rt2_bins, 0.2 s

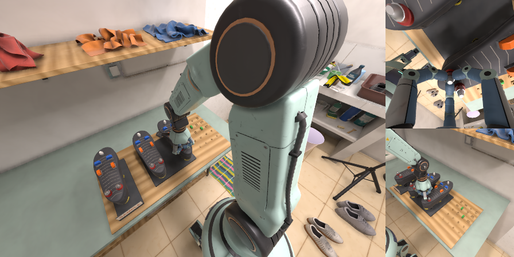R 356 -6 163, 0 1 -100, 46 -89 -1, 13, tips 0 -13 132, 13 7 132, -14 8 132. Base. Camera 35 162 714, 53 -40 -75, -60 -80 0

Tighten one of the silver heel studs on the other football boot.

0 128 128 128 128 128 111 255 128 129 128 128 128 127 128 128 128 128 128 128
